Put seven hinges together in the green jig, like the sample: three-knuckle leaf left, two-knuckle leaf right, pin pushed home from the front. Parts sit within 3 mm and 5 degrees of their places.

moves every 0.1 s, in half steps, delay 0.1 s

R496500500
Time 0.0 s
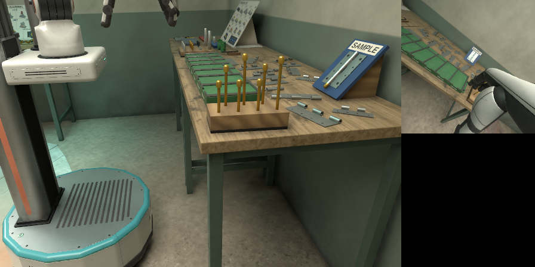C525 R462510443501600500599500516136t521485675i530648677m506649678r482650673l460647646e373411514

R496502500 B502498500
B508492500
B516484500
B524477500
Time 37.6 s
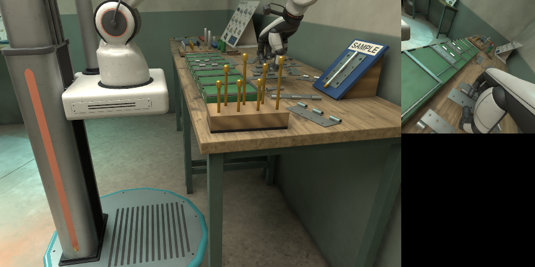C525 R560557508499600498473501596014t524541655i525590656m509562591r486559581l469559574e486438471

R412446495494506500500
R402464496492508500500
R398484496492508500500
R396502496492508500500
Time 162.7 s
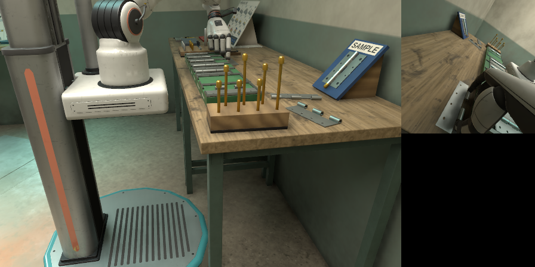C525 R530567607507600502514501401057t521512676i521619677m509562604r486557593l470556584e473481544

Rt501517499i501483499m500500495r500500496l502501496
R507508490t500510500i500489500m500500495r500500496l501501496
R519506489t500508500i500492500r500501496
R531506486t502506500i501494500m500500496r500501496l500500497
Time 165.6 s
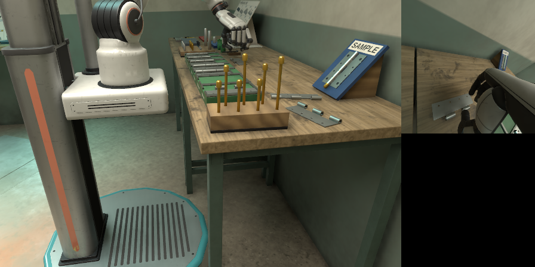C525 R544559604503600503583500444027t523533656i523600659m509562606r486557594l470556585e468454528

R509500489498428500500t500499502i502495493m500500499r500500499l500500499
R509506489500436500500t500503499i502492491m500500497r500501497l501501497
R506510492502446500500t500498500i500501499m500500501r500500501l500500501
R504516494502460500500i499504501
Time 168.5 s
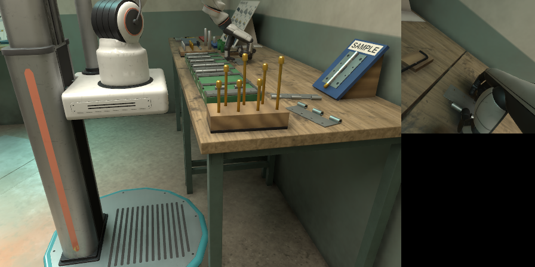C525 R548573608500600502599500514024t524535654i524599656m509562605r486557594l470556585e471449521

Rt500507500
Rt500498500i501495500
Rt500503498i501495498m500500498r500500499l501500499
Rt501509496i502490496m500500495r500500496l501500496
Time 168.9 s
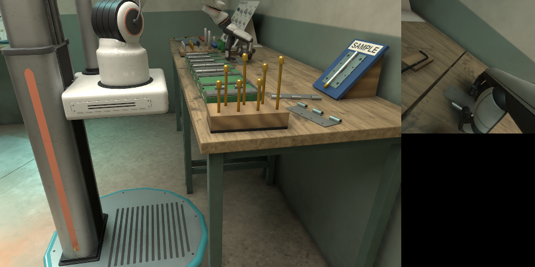C525 R548573608500600502599500514019t524538655i524596657m509562605r486557594l470556585e471449521

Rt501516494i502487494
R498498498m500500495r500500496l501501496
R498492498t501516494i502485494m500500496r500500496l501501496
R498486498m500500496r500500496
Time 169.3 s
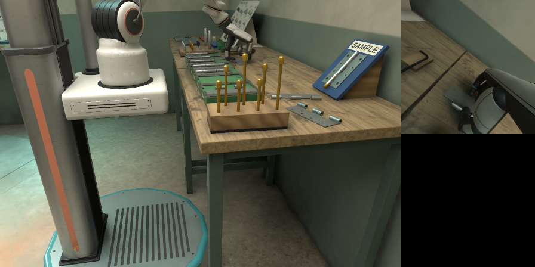C525 R548573608499600502599500514019t524538655i524595656m509562599r486557589l470556580e471449521

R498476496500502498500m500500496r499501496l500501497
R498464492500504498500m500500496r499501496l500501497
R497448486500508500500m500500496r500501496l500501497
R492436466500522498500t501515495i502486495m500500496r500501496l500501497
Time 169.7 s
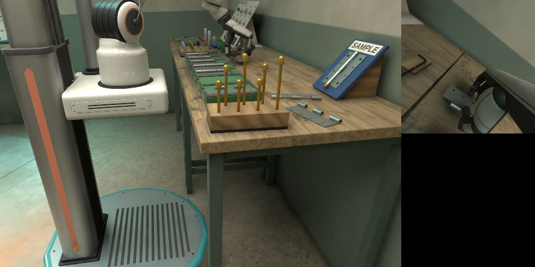C525 R548567607500600502599499512005t525548651i526586652m509562594r486558584l470558576e469447519

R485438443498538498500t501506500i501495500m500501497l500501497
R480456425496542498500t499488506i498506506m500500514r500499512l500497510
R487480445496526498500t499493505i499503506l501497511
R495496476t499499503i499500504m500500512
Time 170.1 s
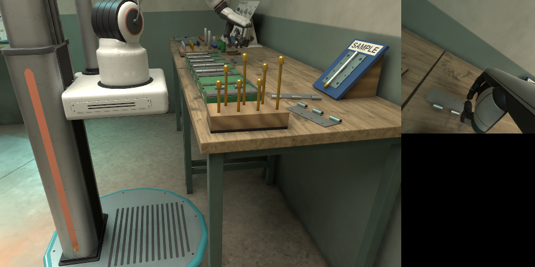C525 R545555595502600502599498487001t525550653i526583654m509561599r486557588l469556579e464441513

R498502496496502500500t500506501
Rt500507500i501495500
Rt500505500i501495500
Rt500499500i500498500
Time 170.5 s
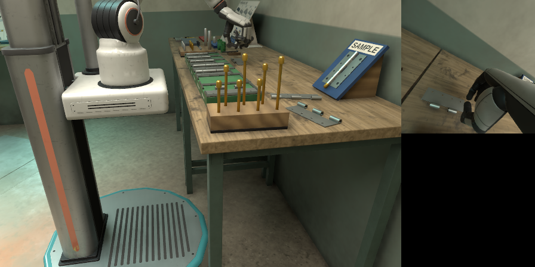C525 R545555594502600500599498485000t525554655i526580657m509561605r486557594l470556584e464440512

R498498496t500491500i499508500
R498492496t500485500i498515499
R498484496t499483500i498516499
R498478498t499488500i498513500
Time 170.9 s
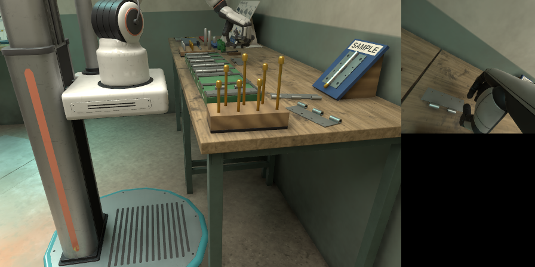C525 R545554594502600500599498485011t525544654i525589656m509562606r486557594l470556584e464440512

R498476498i499507500
R498476498
R498478496
R498482496
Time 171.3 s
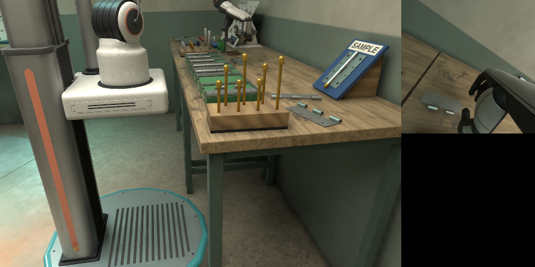C525 R545549594502600500599498485025t523535655i524599656m509562606r486557594l470556584e463439510

R500486498
R500492498
R498496496
hold
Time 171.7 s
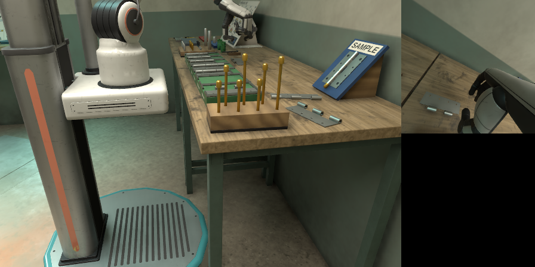C525 R545546594502600500599498485025t523534655i524599656m509562606r486557594l470556584e462438510

hold
R498500498
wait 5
R500502506502492500500
R503508516502484502500
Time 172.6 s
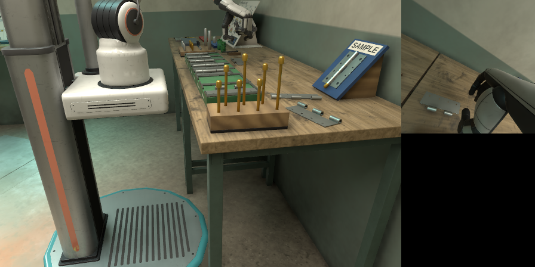C525 R545546594502600500599498486025t523534655i524599656m509562606r486557594l470556584e462438509

R505528522502478502500
R505548526502476502500
R505558522502478502500
R503556518504482502500
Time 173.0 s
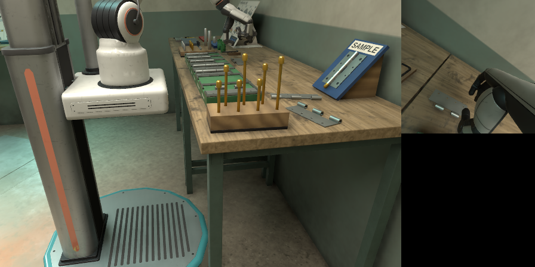C525 R546553600500600501600500502025t524534655i524599656m509562606r486557594l470556584e464440511

R500544508504490500500
R498534502502496500500
R498518498
hold
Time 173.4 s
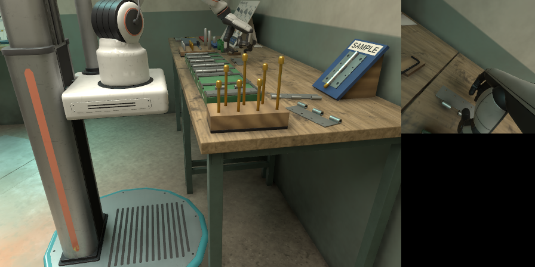C525 R547562602499600501600501509025t524534655i524599656m509562606r486557594l470556584e467443515

hold
hold
hold
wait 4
R502510508
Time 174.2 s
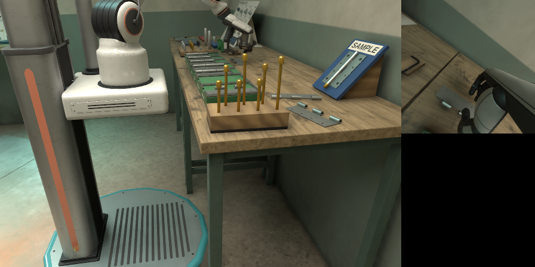C525 R547563602499600502600500509025t524534655i524599656m509562606r486557594l470556584e467443515

R505520520
R503530522
R503532518
R500530508502500498500
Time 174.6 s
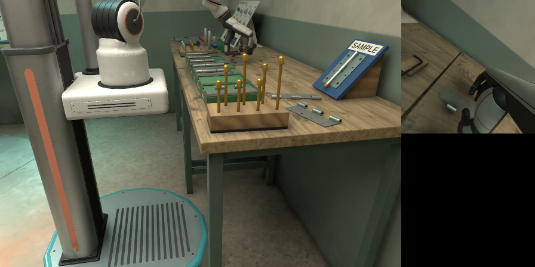C525 R548567606499600501600501509025t524534655i524599656m509562606r486557594l470556584e469447519

R500528500
R498522496
R498518496
hold
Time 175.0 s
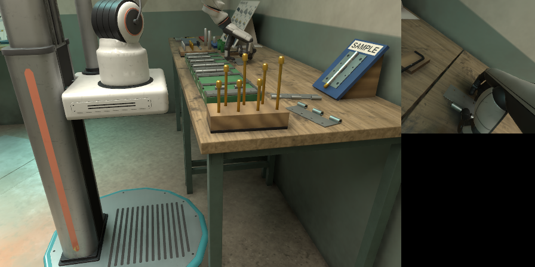C525 R548573607500600502600500509025t524534655i524599656m509562606r486557594l470556584e471450522

hold
Ri500500501
R498502496t501505500i500499501
Rt501507500i500496501
hold
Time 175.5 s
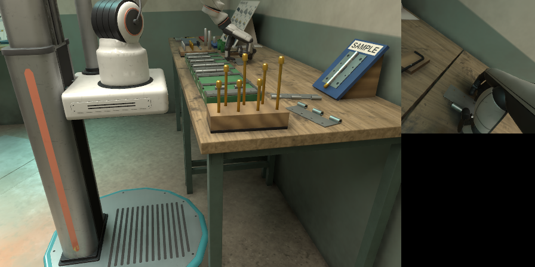C525 R548573607500600502600500509022t524536655i524598656m509562606r486557594l470556584e471450522

Rt499498500i500496501
Rt499499499i500498499
Rt500506497i501493497m500500496r500500497l500500497
Rt501512496i502489495m500499495r500500496l501500496
Rt501514495i502487495r500500496
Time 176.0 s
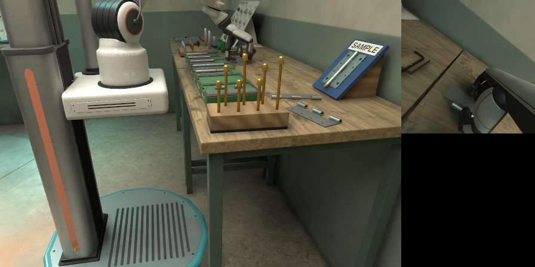C525 R549573607500600502600500509019t524538654i524595655m509562605r486557593l470556584e471450522

Ri502486495m500500495r500500496l501501496
R496498496t501515495m500500495r500500496
R496494496r500500496l500501497
R498486498m500500496r499501496l500501497
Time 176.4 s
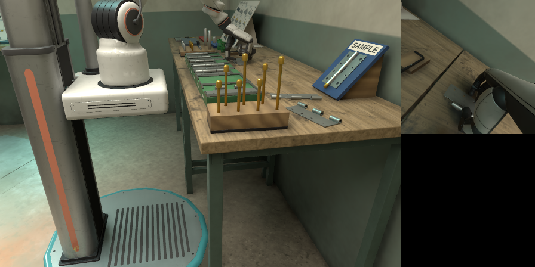C525 R548573607500600502600500509019t524538654i524595656m509561598r486557587l470557578e471450522

R500478498m500500496r499501496l500501497
R498462494500502500500
R495448486500508500500m500501496r500501497l500501497
R490438467500522498500
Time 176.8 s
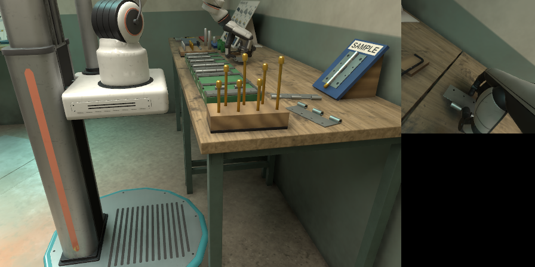C525 R548568607500600502600500508019t524538655i524595656m509561593r486558583l470558575e470448520

R487436443498536496500
R481448421496542496500m500502498r500502498l500501499
R477464407496542498500
R474478397496540498500
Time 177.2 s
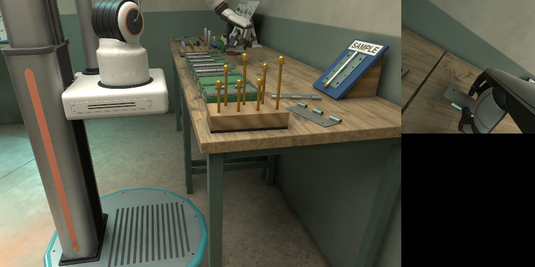C525 R546556596503600502599498485019t524538655i524595656m509563590r486559581l469559573e465441513

R474482395496536498500
R474488395496532498500
R476492395496528500500r499501499
R476494395494526500500
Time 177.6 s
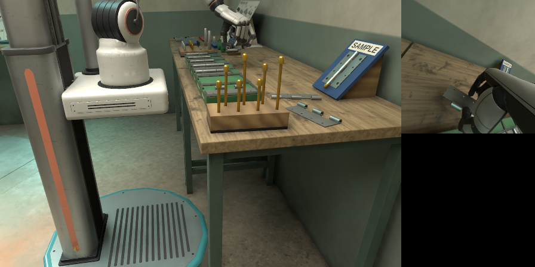C525 R541552574505600500591496459020t524538655i524595656m509564589r486560580l469560572e460435504

R476494393494526500500
R474496393496524500500
R474498393496524498500
R476500395496524498500
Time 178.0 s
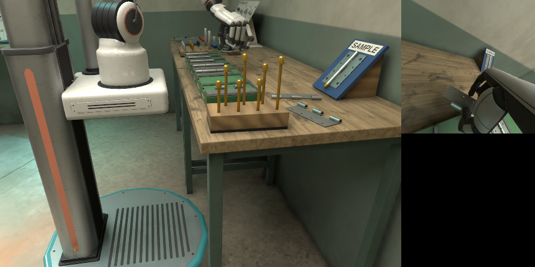C525 R535551552504600498582495443020t524538655i524595656m509564589r485561579l469560572e455430493

R476500395496522500500
R476500393496524500500
R476500393496526498500
R476500393496526498500
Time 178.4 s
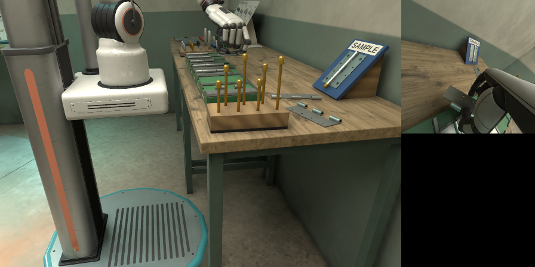C525 R530551529505600496571494430020t524538655i524595656m509564589r485561579l469560572e450426482

R474498395496528498500
R474498395496530498500
R476500393496534498500
R476500393496540498500
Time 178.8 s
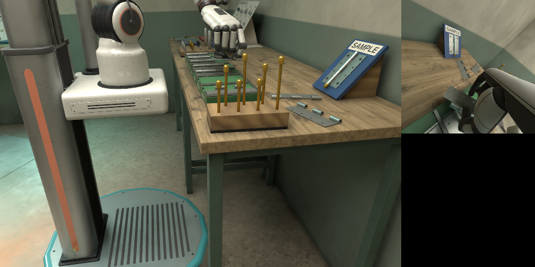C525 R525551507505600494555492417020t524538655i524595656m509564589r485561579l469560572e444425473

R476502399494544498500
R479512413494544498500
R484522429494542496500
R490528457494528498500
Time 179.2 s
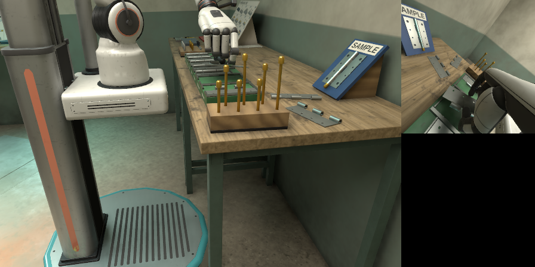C525 R520552486504600491527490404020t524538655i524595656m509564589r485561579l469560572e441425469

R495530480496514500500
R498520492
hold
R496500496
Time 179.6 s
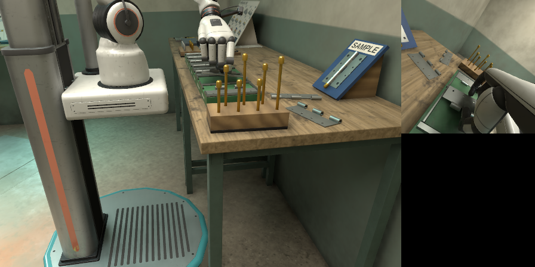C525 R519557481504599488514488402020t524538655i524595656m509564589r485561579l469560572e446425473

hold
hold
hold
hold
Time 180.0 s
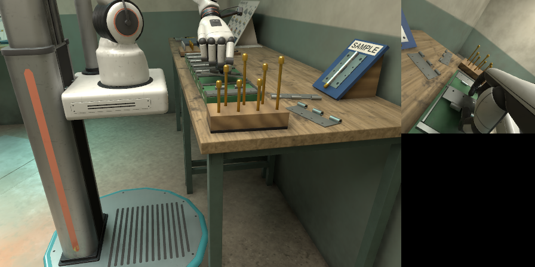C525 R519557481504599488514488402020t524538655i524595656m509564589r485561579l469560572e446425474

hold
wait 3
R498504498500500496500
R498508498500498494500
R496512498502498492500
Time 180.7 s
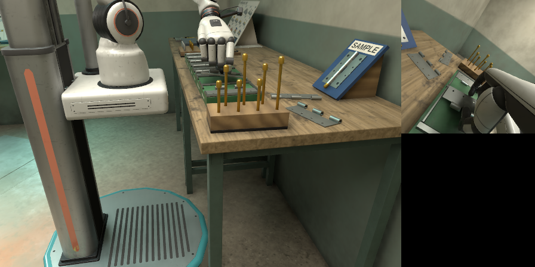C525 R519558481505599488514487402020t524538655i524595656m509564589r485561579l469560572e447425474

R496514498502498492500
R496516498t501508498i501493499
R498516498t501505500i500496500
R500510498t500491505i499503506m500498517r500496515l501496513
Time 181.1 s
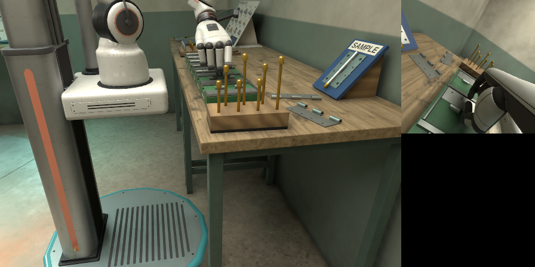C525 R519561481509599488515487402000t525553649i526581651m509564589r485561579l469560572e447425474

Rt499495505i499502505
Rt499500504i499500504
Rt499497501i499504500r500500503
R498492498t500490501i499510500
